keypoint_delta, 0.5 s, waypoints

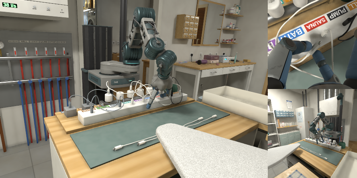R 157 298 954, 4 79 61, 80 34 -49, 9, tips 0 -14 158, 111 0 148, 0 13 157, -112 0 148. Base. Camera 1180, 1 28 96, 100 -4 0

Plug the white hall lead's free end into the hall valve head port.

R506399549473519470451517472t500506497i487500507m500490495r510500506 B500500500
